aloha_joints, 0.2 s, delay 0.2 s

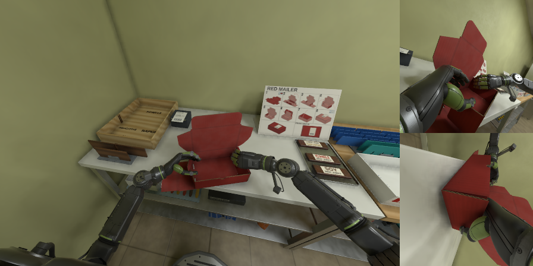R joints 37 41 -50 94 89 -34 -109, 553 -98 48, 80 27 -54, -31 95 1, 16, tips 15 32 123, 21 64 125, 4 61 125, -12 59 122, -28 60 109. L joints -3 18 -2 103 104 -47 -22, 439 93 90, 7 -96 -26, -90 5 -44, 42, tips 16 -18 125, 21 -76 126, 4 -76 125, -13 -77 122, -29 -78 109. Torso joints 452. Base. Camera 103 14 579, 74 14 -66, 18 -98 0
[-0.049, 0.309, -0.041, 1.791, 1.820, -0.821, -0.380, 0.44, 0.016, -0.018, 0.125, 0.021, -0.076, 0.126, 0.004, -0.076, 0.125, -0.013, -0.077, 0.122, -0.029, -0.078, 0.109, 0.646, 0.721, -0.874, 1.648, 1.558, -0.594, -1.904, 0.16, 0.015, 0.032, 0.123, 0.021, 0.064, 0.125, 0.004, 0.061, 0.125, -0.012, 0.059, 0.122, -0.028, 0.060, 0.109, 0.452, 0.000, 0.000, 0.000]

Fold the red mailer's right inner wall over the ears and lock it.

[-0.049, 0.301, -0.040, 1.774, 1.826, -0.825, -0.390, 0.48, 0.010, -0.015, 0.125, 0.021, -0.076, 0.126, 0.004, -0.076, 0.126, -0.013, -0.077, 0.122, -0.033, -0.077, 0.109, 0.647, 0.724, -0.871, 1.656, 1.555, -0.592, -1.901, 0.01, 0.016, 0.044, 0.119, 0.021, 0.057, 0.123, 0.004, 0.057, 0.123, -0.012, 0.059, 0.122, -0.028, 0.060, 0.109, 0.452, 0.000, 0.000, 0.000]
